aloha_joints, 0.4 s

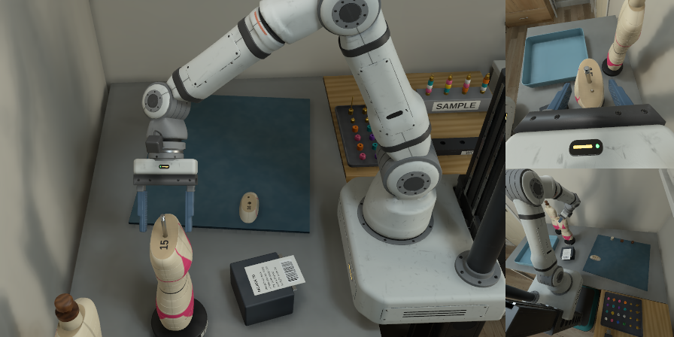R joints 1 19 112 53 62 60, 538 146 308, 3 71 -71, 100 -4 0, 71. Torso joints 538. Base. Camera 404 871 1153, -2 -72 -70, -100 4 0
[0.026, 0.323, 1.947, 0.926, 1.087, 1.040, 0.65, 0.538, 0.000, 0.000, 0.000]

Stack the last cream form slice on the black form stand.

[0.244, 0.239, 2.005, 0.857, 1.133, 1.044, 0.56, 0.538, 0.000, 0.000, 0.000]
